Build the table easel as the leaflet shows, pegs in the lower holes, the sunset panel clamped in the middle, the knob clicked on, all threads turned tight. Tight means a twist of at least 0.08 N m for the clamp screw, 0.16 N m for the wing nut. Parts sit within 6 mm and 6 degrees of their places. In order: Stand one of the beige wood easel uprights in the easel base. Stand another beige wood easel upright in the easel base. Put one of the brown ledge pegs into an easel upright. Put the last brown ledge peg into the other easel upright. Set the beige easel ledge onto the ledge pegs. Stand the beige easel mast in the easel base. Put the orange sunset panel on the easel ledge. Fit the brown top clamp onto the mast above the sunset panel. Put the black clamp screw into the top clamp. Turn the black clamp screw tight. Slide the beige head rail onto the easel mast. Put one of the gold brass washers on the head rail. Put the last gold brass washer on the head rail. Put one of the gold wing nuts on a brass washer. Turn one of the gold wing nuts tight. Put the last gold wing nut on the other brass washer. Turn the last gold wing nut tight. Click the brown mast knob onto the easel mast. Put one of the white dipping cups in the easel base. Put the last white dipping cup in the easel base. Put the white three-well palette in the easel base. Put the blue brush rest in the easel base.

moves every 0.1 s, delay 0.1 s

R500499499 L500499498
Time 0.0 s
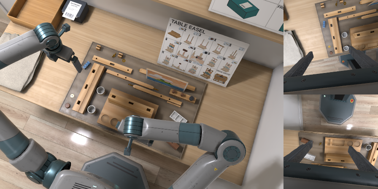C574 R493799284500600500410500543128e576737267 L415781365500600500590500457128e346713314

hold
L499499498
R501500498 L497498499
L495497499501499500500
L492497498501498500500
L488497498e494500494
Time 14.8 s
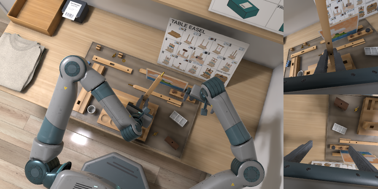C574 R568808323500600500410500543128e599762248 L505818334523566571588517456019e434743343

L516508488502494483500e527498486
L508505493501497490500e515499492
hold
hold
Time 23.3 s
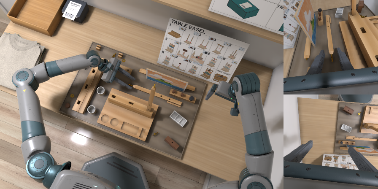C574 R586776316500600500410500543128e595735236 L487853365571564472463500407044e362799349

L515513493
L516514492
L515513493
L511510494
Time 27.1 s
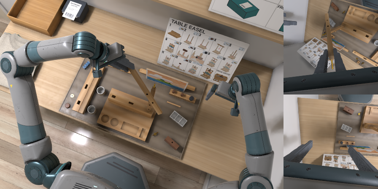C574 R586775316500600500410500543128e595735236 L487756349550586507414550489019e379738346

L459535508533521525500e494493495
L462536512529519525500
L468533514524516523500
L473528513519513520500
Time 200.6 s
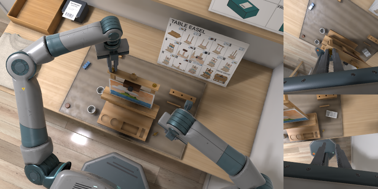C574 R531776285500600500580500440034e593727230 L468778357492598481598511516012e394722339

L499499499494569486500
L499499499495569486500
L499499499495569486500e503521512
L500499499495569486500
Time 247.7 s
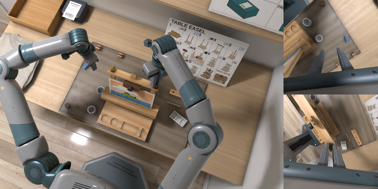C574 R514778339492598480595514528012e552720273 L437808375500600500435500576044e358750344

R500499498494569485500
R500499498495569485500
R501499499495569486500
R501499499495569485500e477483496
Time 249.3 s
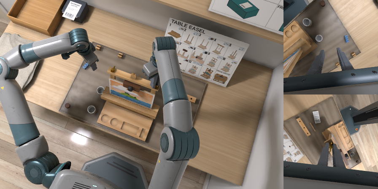C574 R514778339492598480413483453012e528702267 L437808375500600500435500576044e358750344

hold
hold
R500498498500500500531
hold
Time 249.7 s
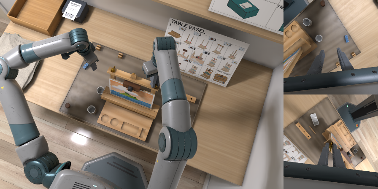C574 R514778339492598480409484461012e527702267 L437808375500600500435500576044e358750344

hold
hold
hold
R501500499501486503500e514509506
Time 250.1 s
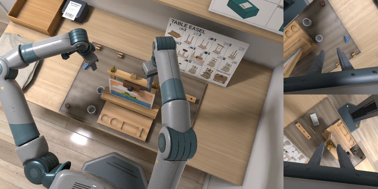C574 R514777339492598480409485461043e527702267 L437808375500600500435500576044e358750344

R501500499503465507500
R501500498505445511500
R501499498506434513500
R501499498506430514500
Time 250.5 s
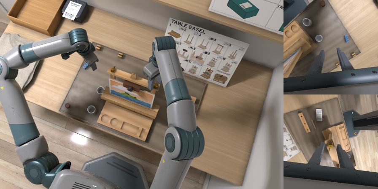C574 R514778339492598480432480430043e532704267 L437808375500600500435500576044e358750344

R500499498506429515500
R500499499506428515500
R501499499506428515500
R501499499506428515500e520522510
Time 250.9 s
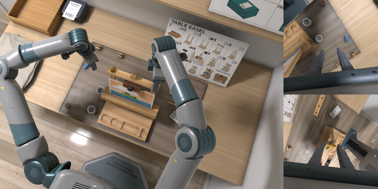C574 R514777339492598480506480402043e542709269 L437808375500600500435500576044e358750344

R501499498506428515500
R500499498506428515500
R500499498506428515500
R500500498506428515500
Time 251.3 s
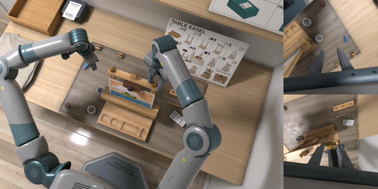C574 R514777339492598480577493436043e549716271 L437808375500600500435500576044e358750344

R501500498506428515500e512522511
R501500498506428515500
R501499498506428515500
R501499498506428515500
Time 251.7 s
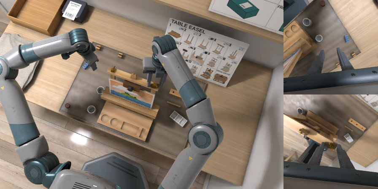C574 R514778339492598480599510511043e554722274 L437808375500600500435500576044e358750344

R501499499506428515500
R501499499506428515500e505521512
R500499498506428515500
R500500498506428514500
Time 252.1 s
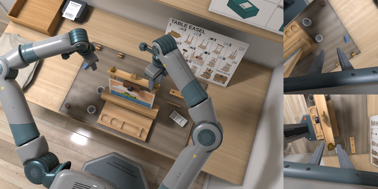C574 R515777339492598480558521578043e557729277 L437808375500600500435500576044e358750344

R500500498506428514500
R500500498506428515500
R500499498505428515500e500518510
R501499498506428515500
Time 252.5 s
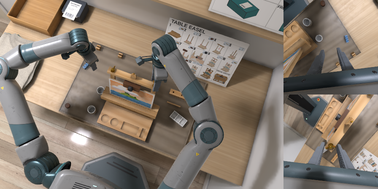C574 R514777339492598480481518597043e559736280 L437808375500600500435500576044e358750344

R501499498506428514500e499513508
R500499498506427515500e498510506
R500499498506427515500e497505505
R500499498506427515500e497502503
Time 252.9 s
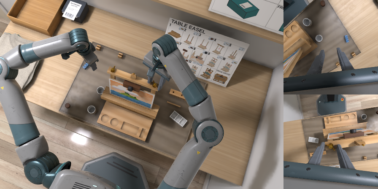C574 R514777339492598480416504553043e559740282 L437808375500600500435500576044e358750344

R500499498506428514500e498501501
R501500498505438512500
R501500498504453509500e498502502
R501500498503470506500
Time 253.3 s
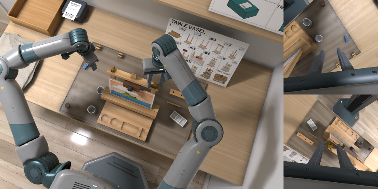C574 R514777339492598480403488481043e559740282 L437808375500600500435500576044e358750344

R500500499502483504500e498496500
hold
hold
hold
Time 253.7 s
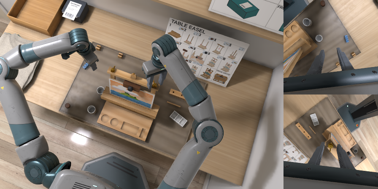C574 R514778339492598480409485461043e559740282 L437808375500600500435500576044e358750344

R501499498500500500460
R501499498500500500460
R501499498500500500465
hold
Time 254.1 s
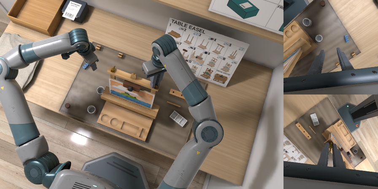C574 R514778339492598480409485461013e559739281 L437808375500600500435500576044e358750344

hold
R500499498499513497500e496489497
R500499498497532493500
R500499498496551489500
R501499498495562487500
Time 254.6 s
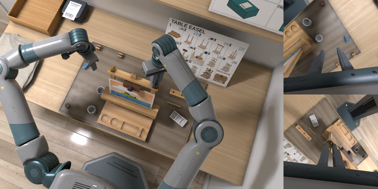C574 R514778339492598480405487472012e559737280 L437808375500600500435500576044e358750344

R501499498495567486500
R501499498495569486500e494484494
R501499498495569486500
R501499498495569486500e491481493
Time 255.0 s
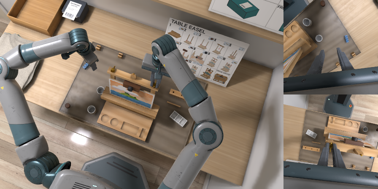C574 R514778339492598480409501541012e558732278 L437808375500600500435500576044e358750344

R501499498494569486500
R501499499494569486500
R501499499494569486500e487482495
R501499499494569485500
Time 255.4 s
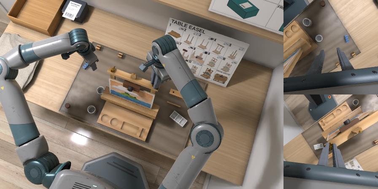C574 R514778339492598480464516592012e555726275 L437808375500600500435500576044e358750344

R501499498495569485500
R501499498495569485500
R500499498495569486500e483481494
R501499498495570486500
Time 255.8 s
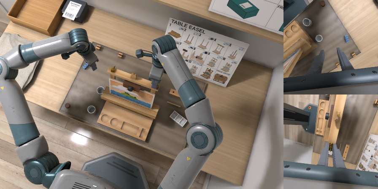C574 R514778339492598480540522589012e552719273 L437808375500600500435500576044e358750344

R501499498495570486500
R501499499495570485500
R501499499494569485500e476484497
R501499499494569486500
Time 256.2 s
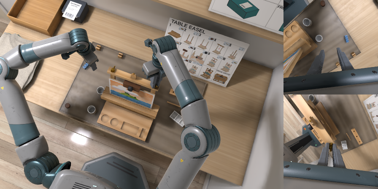C574 R514778338492598480593515534012e546713270 L437808375500600500435500576044e358750344

R501499498494569486500
R501499498495569485500e472485498
R501498498495569485500
R501498498495568485500e478491500
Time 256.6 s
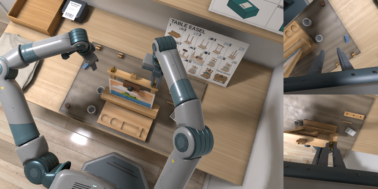C574 R514778339491598480591499459012e539707268 L437808375500600500435500576044e358750344

R501498498494567486500e486497502
R501498499494566486500e494501504
R501498499494566486500e497503505
R501498498494565486500e500504505
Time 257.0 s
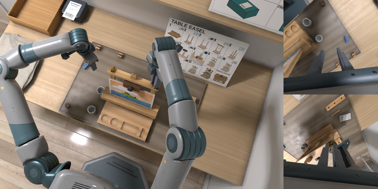C574 R514778339492598480538485409012e534704267 L437808375500600500435500576044e358750344

R501498498495566486500e499504504
R501498498495566486500e499504504
R501498498494566486500
R501498498494567486500
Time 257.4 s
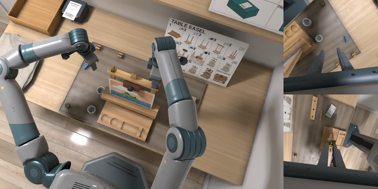C574 R514778339492598480465479409012e534704267 L437808375500600500435500576044e358750344

R501498498495563487500
R501498498496545491500
R501498498498525495500
R501498498499510498500
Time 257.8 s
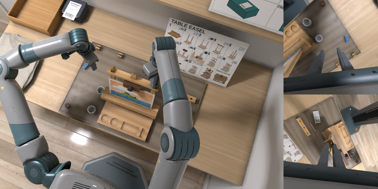C574 R514778339492598480413484453012e528702267 L437808375500600500435500576044e358750344

hold
hold
R501498498500500500531
hold
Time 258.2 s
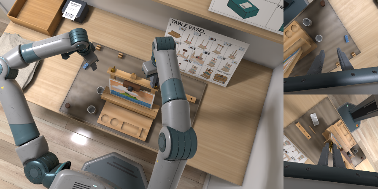C574 R514778339492598480409485461012e527702267 L437808375500600500435500576044e358750344

hold
hold
hold
R500500498501486503500e513508505
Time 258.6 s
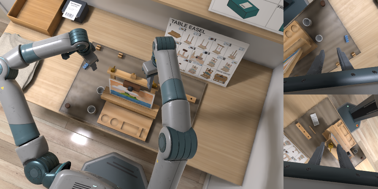C574 R514778339492598480409485461043e527702267 L437808375500600500435500576044e358750344

R500499498503465507500
R501499498505445511500
R502499498506434514500
R501500498506430515500
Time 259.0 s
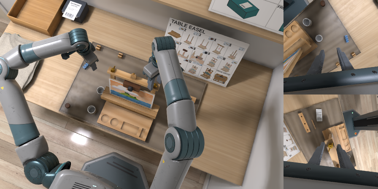C574 R514778339492598480439480423043e535705268 L437808375500600500435500576044e358750344

R500499499506429515500
R500499499506428515500
R501499499506428515500e522521510
R501499498506428515500
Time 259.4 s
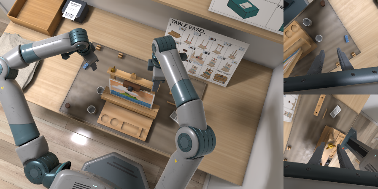C574 R514778339492598480506480402043e542710269 L437808375500600500435500576044e358750344

R501499498506428515500
R500499498506428515500
R501499498506428515500
R500499498506428515500e513522511
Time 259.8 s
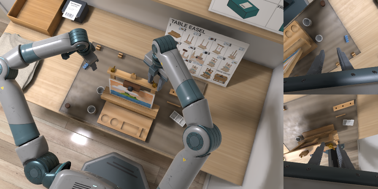C574 R514778339492598480577493436043e549716272 L437808375500600500435500576044e358750344

R501500498506428515500
R500500498506428515500
R500500498506428515500
R501499498506428515500
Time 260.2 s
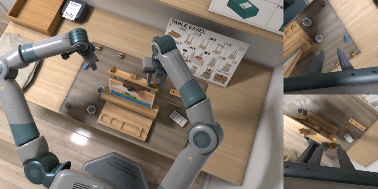C574 R514778339492598480599510511043e554722274 L437808375500600500435500576044e358750344

R501499499506428515500e507521510
R501499499506428515500
R500499498506428515500
R500500498506428515500
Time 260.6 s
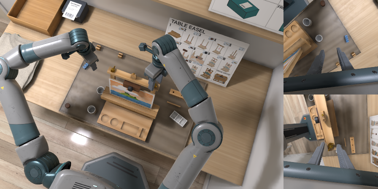C574 R514778339492598480558521579043e557729277 L437808375500600500435500576044e358750344

R500500498506428515500
R501500498506428515500e502519510
R501499498506428515500
R501499498506428514500
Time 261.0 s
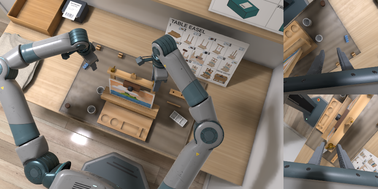C574 R514778339492598480481518596043e559736280 L437808375500600500435500576044e358750344

R500499498506428514500e498515509
R500499498506428514500e497510508
R500499498506427515500e497505506
R500499498506427515500e498502503
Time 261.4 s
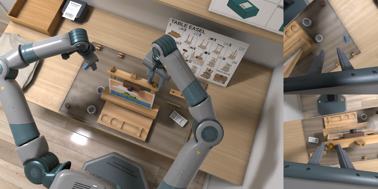C574 R514778339492598480416504554043e559740282 L437808375500600500435500576044e358750344

R501499498506428515500e498501502
R501500498505438513500e498499501
R501500498504453509500e497495500
R500500498503470506500e497492498
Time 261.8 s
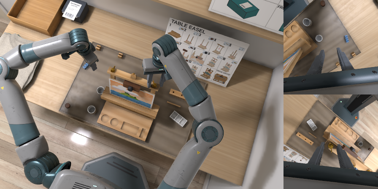C574 R514778339492598480403488481043e559740282 L437808375500600500435500576044e358750344

R500500498502483503500
Re497494499
hold
hold
